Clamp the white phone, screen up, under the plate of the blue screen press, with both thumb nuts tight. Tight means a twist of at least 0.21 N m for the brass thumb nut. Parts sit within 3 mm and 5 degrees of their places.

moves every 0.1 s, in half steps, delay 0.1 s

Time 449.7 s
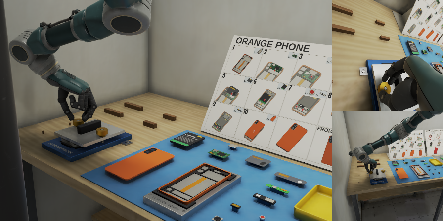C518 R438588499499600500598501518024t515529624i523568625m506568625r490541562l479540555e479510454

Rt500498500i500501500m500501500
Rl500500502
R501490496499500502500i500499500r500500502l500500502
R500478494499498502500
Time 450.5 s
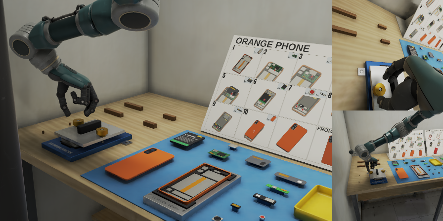C518 R439583498499600499595502530035t515522624i523571625m506572625r490541565l478540559e486507454

R528496468500434500500l500499500
R528498468500434500500
R528498468500434500500e570448487
R528498468500434500500e566444485
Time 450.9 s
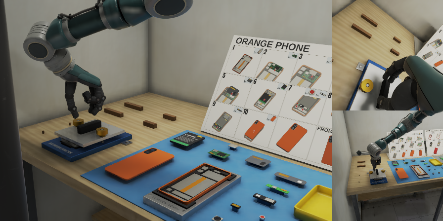C518 R446582492498600498572502569035t515522624i523571625m506572625r490540566l479539559e501500451

R530498469500432500500e563442482
R530500469500432500500e559440480
R530500469502434501500
R528500468501434503500
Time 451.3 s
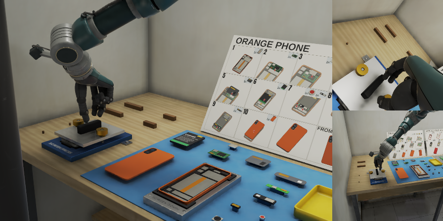C518 R452582486499600498533502594035t515522624i523571625m506572625r490540566l479539559e513488448

R524512473499442502500
R519526480500454500500
R511534487500472500500
R505532493
